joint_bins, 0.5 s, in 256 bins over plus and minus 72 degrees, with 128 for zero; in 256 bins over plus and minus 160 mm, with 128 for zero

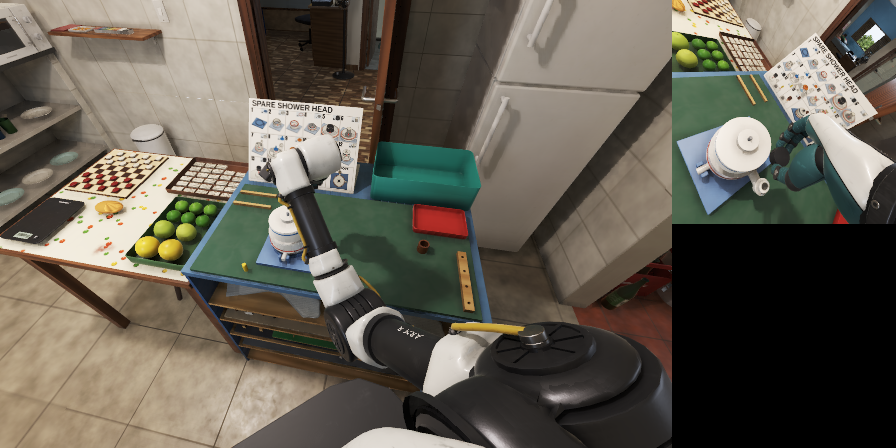R joints 34 -2 94 -8 -91 8, 578 -236 203, 0 0 -100, 99 -17 0, 22, tips 15 27 124, 24 65 125, 6 64 125, -10 42 56, -22 42 51. Torso joints 439. Base. Camera 63 -42 701, 59 -33 -73, -48 -87 0

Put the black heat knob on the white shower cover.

131 118 111 118 141 131 20 128 128 128 128 128 128 128 128 128 128 128 128 128 128 128 128 128 128 128
